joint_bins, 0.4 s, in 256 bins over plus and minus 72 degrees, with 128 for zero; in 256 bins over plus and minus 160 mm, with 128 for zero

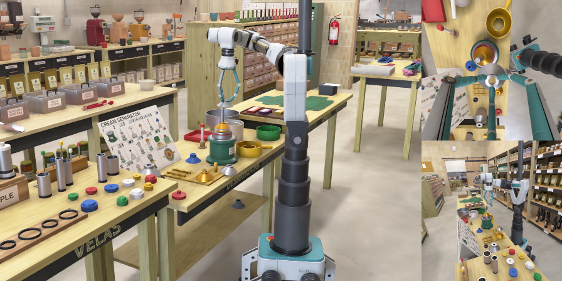R joints 111 61 -91 132 -76 94 127, 330 -179 324, 5 1 -100, -57 82 -2, 27, tips 0 -20 199, 18 10 199, -16 10 199. Torso joints 341. Base. Camera 128 1944 773, 12 -95 -29, -99 -13 0

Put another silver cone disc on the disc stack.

121 138 125 124 120 128 113 18 128 128 128 128 128 128 128 128 128 128 128 128 128
